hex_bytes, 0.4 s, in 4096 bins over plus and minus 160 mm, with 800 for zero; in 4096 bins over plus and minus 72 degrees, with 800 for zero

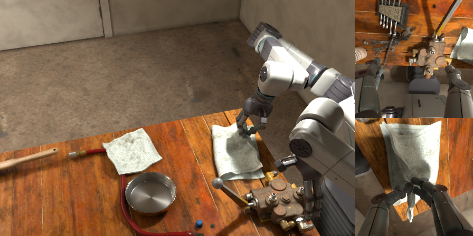R 222 909 915, -26 97 -1, -96 -26 -4, 0, tips 0 -13 144, 12 2 146, -12 3 147. L 297 790 594, 0 100 0, -27 0 96, 126, tips 0 75 145, 12 -74 147, -12 -74 147. Camera 1853, 0 68 73, 100 0 0

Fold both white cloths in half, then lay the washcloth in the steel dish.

807802805800800800FFF800800800800800800800800800800800800800800800000800800800800800800800800800
